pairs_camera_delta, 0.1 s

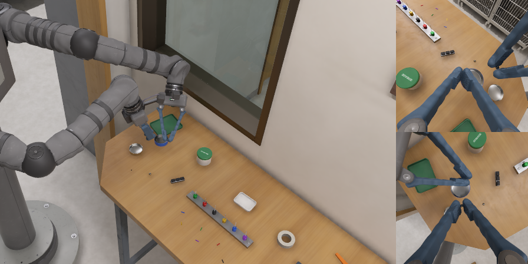R -170 8 1664, 23 56 80, 39 70 -60, 5. L -107 23 1701, -12 99 5, -99 -13 1, 0. Camera 1386, 8 -67 -74

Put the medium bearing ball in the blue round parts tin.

R: position x=+2 y=-1 z=+2 rotation rx=+0.6 ry=+0.6 rz=-0.4 grip=+2 | L: position x=+0 y=+0 z=+0 rotation rx=+0.0 ry=+0.1 rz=+0.1
